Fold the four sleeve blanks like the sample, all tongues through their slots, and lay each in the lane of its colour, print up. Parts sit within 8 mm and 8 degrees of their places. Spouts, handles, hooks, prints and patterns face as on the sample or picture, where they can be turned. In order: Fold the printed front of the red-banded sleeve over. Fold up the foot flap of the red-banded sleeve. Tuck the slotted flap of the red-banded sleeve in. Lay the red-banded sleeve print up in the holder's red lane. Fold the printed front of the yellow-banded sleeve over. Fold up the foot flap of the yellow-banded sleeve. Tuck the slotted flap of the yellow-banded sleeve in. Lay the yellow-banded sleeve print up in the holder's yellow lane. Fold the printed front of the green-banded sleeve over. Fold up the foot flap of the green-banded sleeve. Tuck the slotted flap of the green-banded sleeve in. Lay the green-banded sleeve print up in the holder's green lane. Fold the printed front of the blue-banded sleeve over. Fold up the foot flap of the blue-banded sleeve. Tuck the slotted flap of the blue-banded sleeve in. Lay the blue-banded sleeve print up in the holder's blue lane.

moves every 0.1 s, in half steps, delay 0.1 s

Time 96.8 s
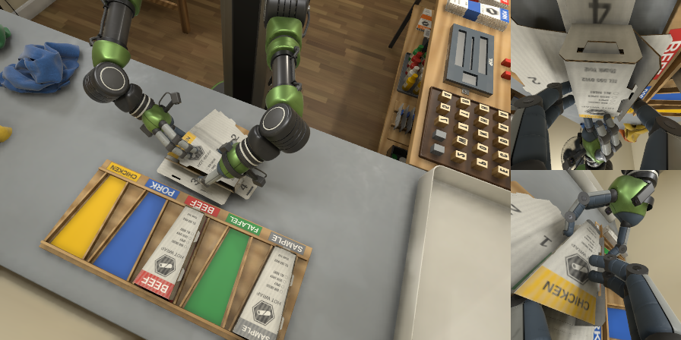C564 R474650329573529438482420442033t500446645i512499640m488495637e436587433 L489655325455583533442500419071t500551646i512464647m488463647e528604407

R500496504498500501500 Lt500481497i500519496m500519496
Lt500481497i500520496m500520496
hold
Li500518496m500518496
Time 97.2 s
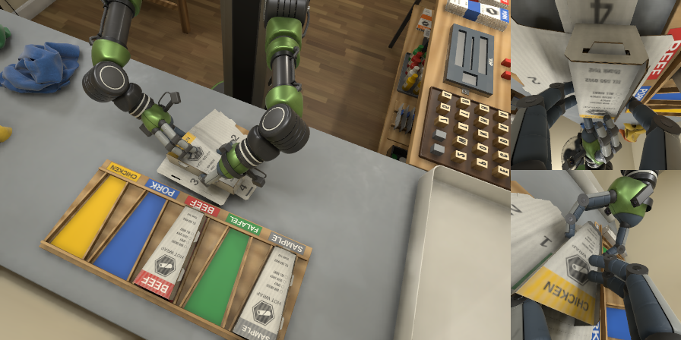C564 R474649329573529438482420443035t500445645i512499640m488495637e436587434 L489655325455583533442500419060t500545645i512468646m488467646e528604407

R500498504
R497494506 L501494502
R492488510 L501490502
R478482518 L501484502
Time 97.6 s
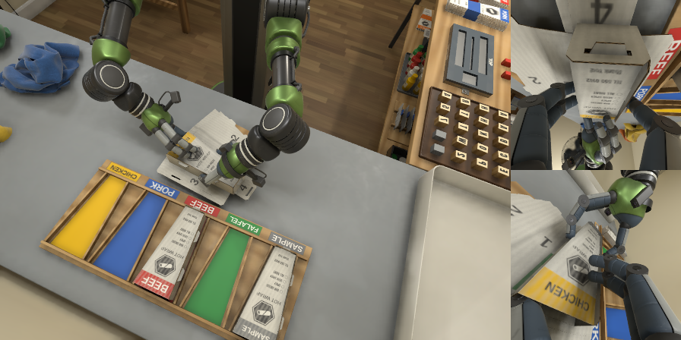C564 R474649329573528438483420443036t500444645i512499640m488495637e436588434 L489654325455583533442500419060t500546645i512468646m488468646e528604407

R462476527 L499478503
R445468537t500498500 L499472503
R435462543t500498500 L499466503
R435458543t500498500 L499462503
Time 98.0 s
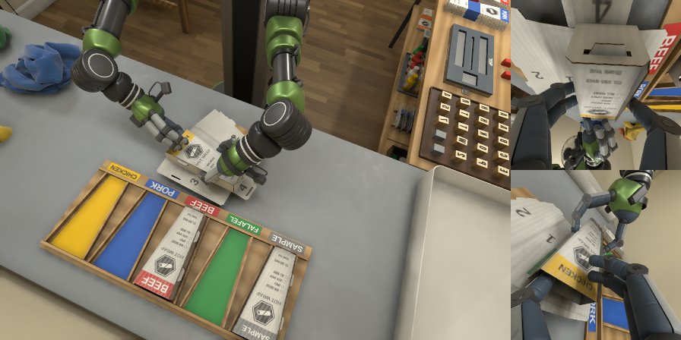C564 R467645333573529438483420443038t500442644i512499640m488495637e434591440 L489651324455583532442500419060t500546645i512468646m488468646e528604407

R438460541 L497460502500504500500
R438480548500506500500 L481460499491518493500
R433504560500512500500 L462462494482538485500
R427524573500518500500 L441462490475556477500
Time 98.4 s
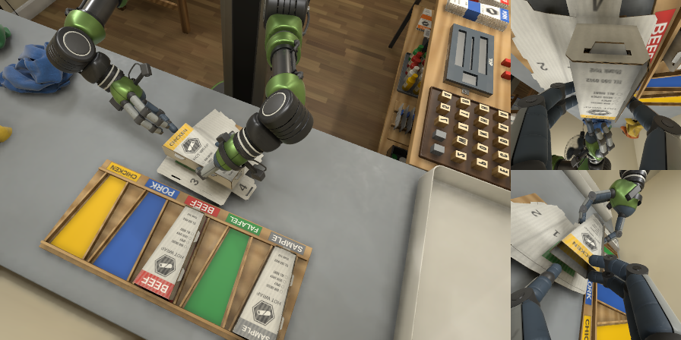C564 R456640340572529436482420443039t500441644i512499640m488495637e431596448 L488645324458585533438500422060t500546645i512468646m488468646e528604406

R423530578499520498500 L428462489469566472500
R429528569499518498500 L424464489468570470500
R445522556497516499500 L422470490466572469500
R466512534498510501500 L425472491466572469500
